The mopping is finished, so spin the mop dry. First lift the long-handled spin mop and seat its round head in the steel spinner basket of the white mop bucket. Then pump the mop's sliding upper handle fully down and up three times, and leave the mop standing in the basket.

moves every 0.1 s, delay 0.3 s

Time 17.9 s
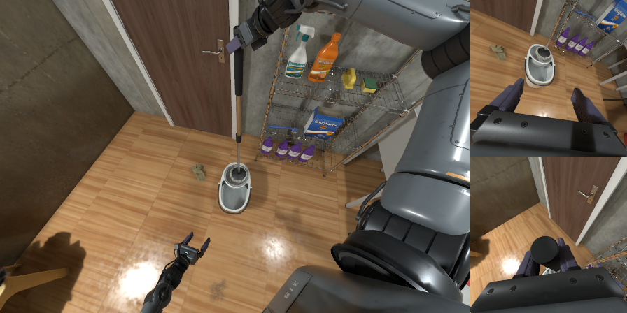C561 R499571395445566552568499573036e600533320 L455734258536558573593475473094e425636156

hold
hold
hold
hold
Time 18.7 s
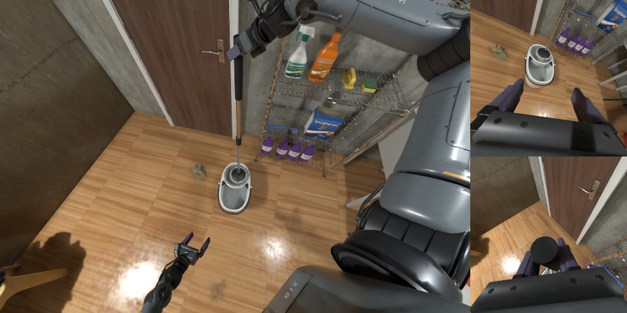C561 R499576395446566551568499573036e600535321 L455734258536558573593475473094e425636156

hold
hold
hold
hold
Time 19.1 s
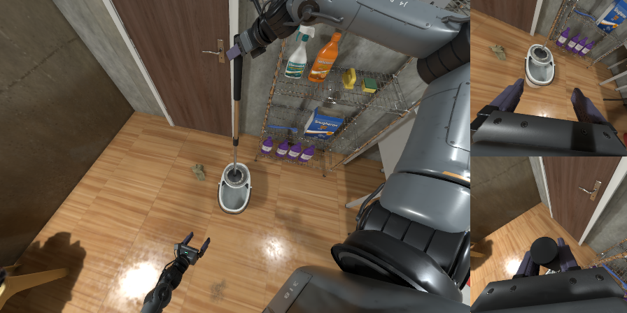C561 R498575395443565551568502573036e601536321 L455734258536558573593475473094e425636156

hold
hold
hold
hold
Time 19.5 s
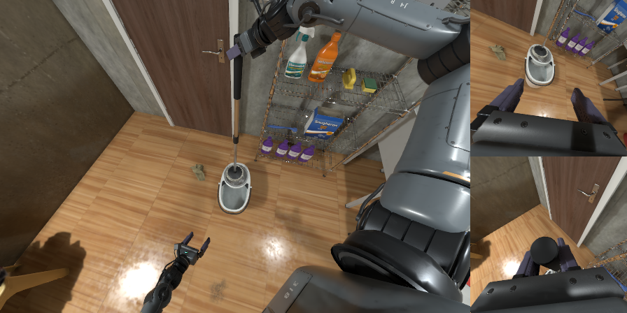C561 R499575395444564553568499573036e602536321 L455734258536558573593475473094e425636156

hold
hold
hold
hold
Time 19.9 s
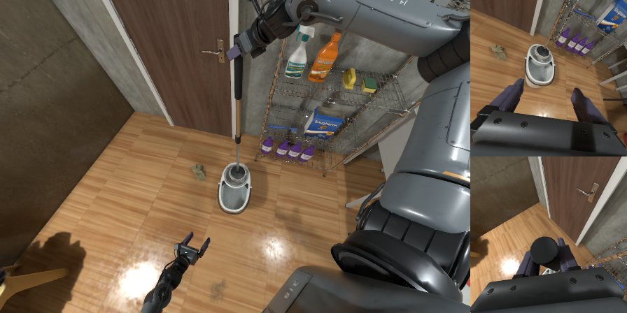C561 R499575395445565552568498573036e601535321 L455734258536558573593475473094e425636156

hold
hold
hold
hold
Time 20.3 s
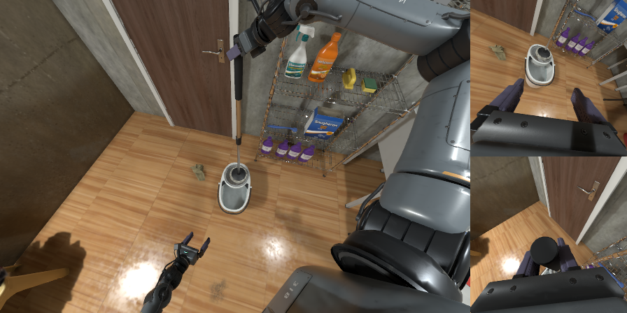C561 R499575395446566551568499573036e600535321 L455734258536558573593475473094e425636156

hold
hold
R500492500
R500478501
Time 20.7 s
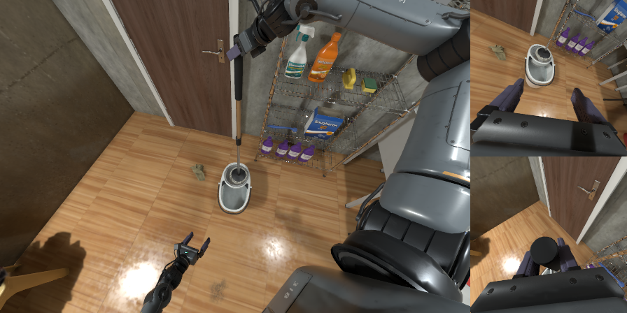C561 R499575395446567551568499573036e600535321 L455734258536558573593475473094e425636156

R500465501
R501457501
R500452501
R500452501
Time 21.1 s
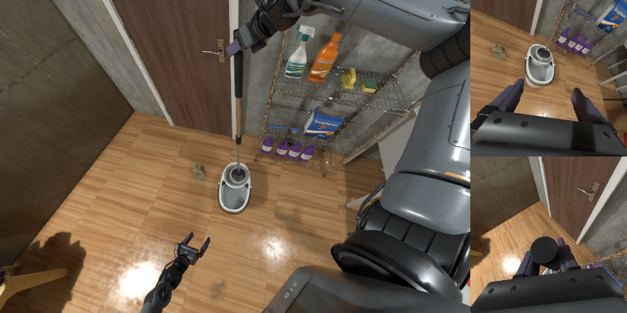C561 R499570395446567551568499573036e599532320 L455734258536558573593475473094e425636156

R500457501
R500464501
R500471500e497494496
R499476500
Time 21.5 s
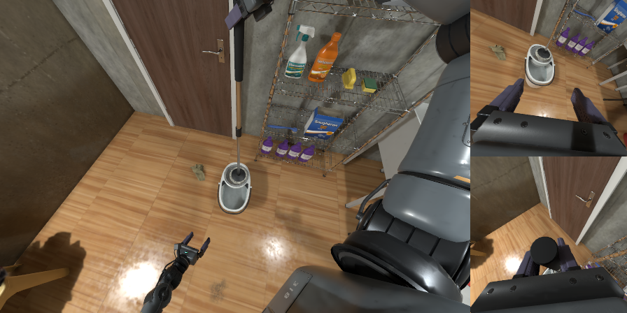C561 R499553395446567550568500573036e594523317 L455734258537558573593475473094e425636156

R500487502
hold
hold
R500497500501500500500
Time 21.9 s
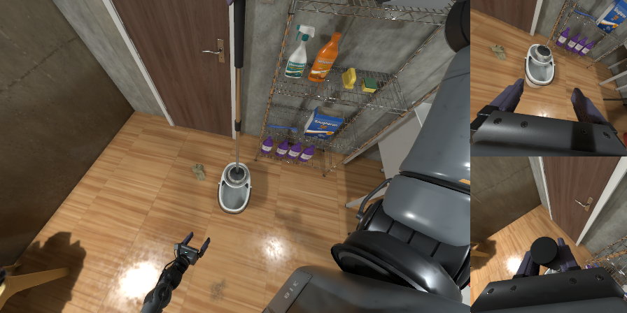C561 R499539395445567550568501573036e590518315 L455734258536558573593475473094e425636156

hold
hold
hold
hold
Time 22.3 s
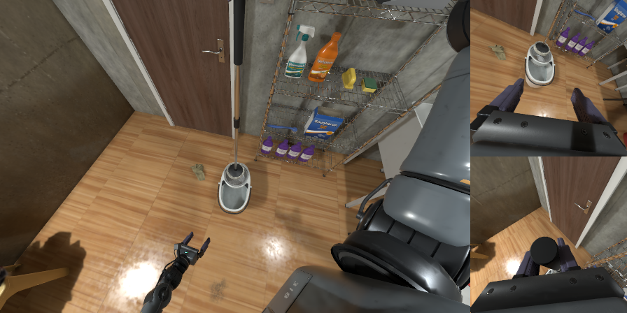C561 R499537396444565552568500573036e591518315 L455734258536558573593475473094e425636156

R500498500
R500498500502500501500
hold
hold
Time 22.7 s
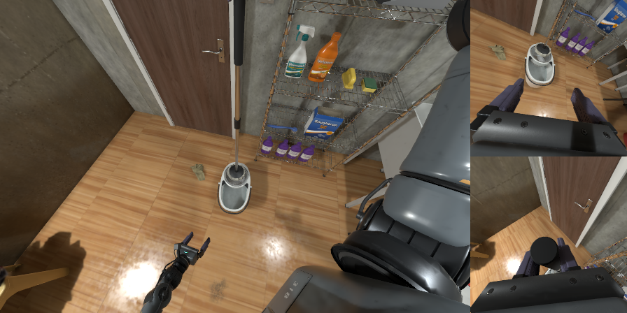C561 R499538396445566551568500573036e590518315 L455734258536558573593475473094e425636156

hold
hold
R501499500498500499500
hold
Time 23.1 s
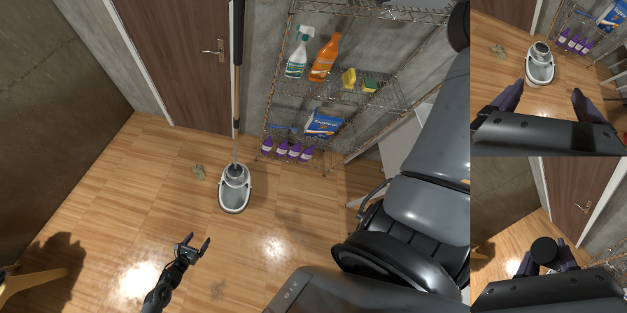C561 R498537396444564552568499573036e592519315 L455734258536558573593475473094e425636156

R501498500
R501497496
R503497493503500501500
R503497492
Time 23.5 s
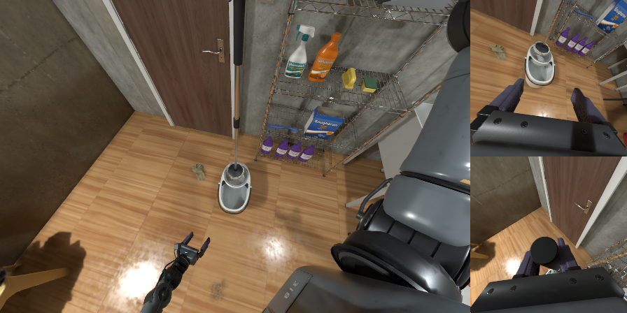C561 R499538396445565551568500573036e591518315 L455734258536558573593475473094e425636156

R503497492
hold
hold
R501499499497500499500
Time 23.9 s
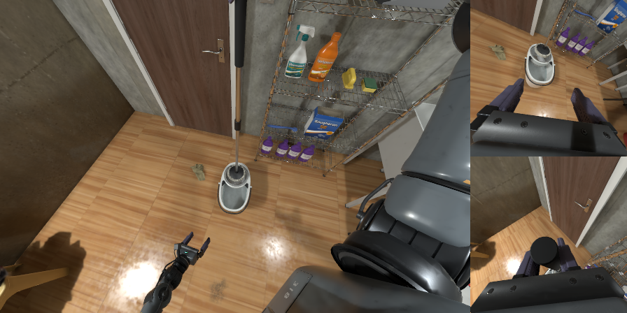C561 R500538393444565552568500573036e593519314 L455734258537558573593475473094e425636156

hold
hold
R500501501502500501500
R499504501504500501500
